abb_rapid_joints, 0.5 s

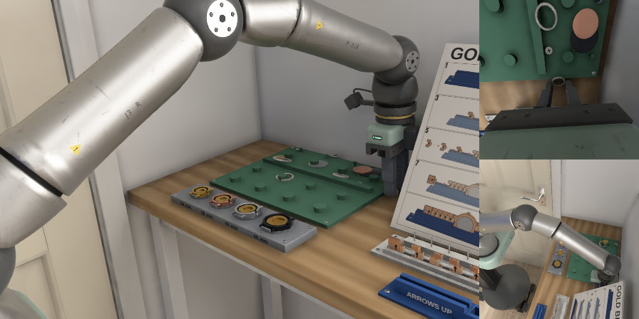R joints 5 54 -5 60 3 66 79, 712 -89 11, 1 -2 -100, 100 4 1, 26. Torso joints 486. Camera -36 -548 404, 61 71 -35, 73 -67 -9
MoveAbsJ [4.8,53.9,-4.9,59.6,3.3,65.9,78.7], vmax, fine, tool0;
g_MoveTo 25.7;
Set_torso [486.4];

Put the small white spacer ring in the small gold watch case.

MoveAbsJ [3.9,50.2,-5.1,61.8,2.9,66.6,78.5], vmax, fine, tool0;
g_MoveTo 23.1;
